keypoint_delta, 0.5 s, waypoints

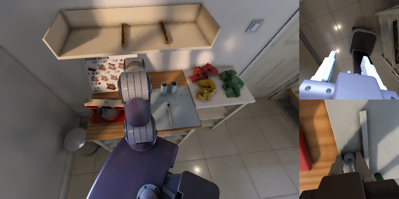R -60 869 367, 0 100 0, 99 0 13, 31. L -393 599 -171, 0 100 0, 40 0 92, 60. Base. Head -67 58. Camera 892, 0 85 53, 100 0 0

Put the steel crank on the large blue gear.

R499494500532500504470500496 L500500500 B500500500 E501500
